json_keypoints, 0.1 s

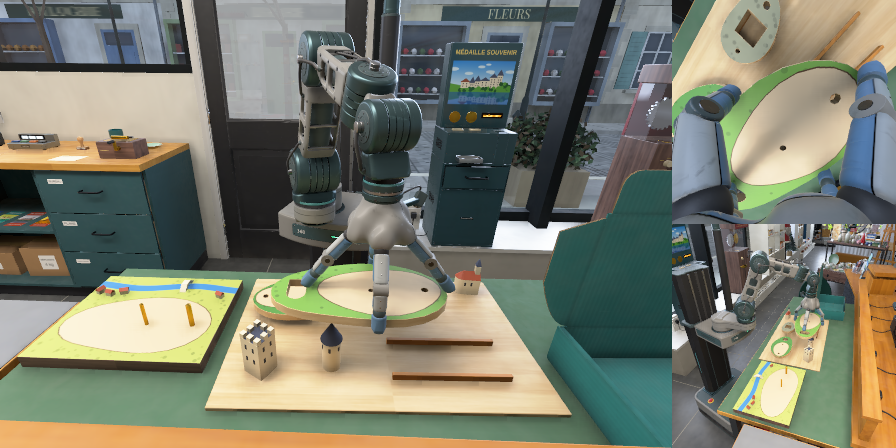R 517 276 150, 0 0 -100, 97 25 0, 150, tips 0 -84 158, 117 0 144, 0 85 158, -115 0 146. Base. Camera 976 356 476, -86 -28 -42, -32 95 1
{"arm": {"points": [516.8, 276.0, 270.3, 434.8, 254.8, 150.1, 599.4, 298.0, 150.6], "thumb": [0.0, -83.8, 158.0], "index": [117.0, 0.0, 144.1], "middle": [0.0, 85.3, 158.3], "ring": [-114.8, 0.0, 146.0]}, "base": [0.0, 0.0, 0.000]}

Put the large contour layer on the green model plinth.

{"arm": {"points": [529.6, 211.9, 268.2, 454.4, 192.0, 148.2, 605.0, 230.7, 148.2], "thumb": [0.0, -52.6, 160.9], "index": [110.3, 0.0, 149.1], "middle": [0.0, 35.8, 159.1], "ring": [-108.1, 0.0, 150.6]}}
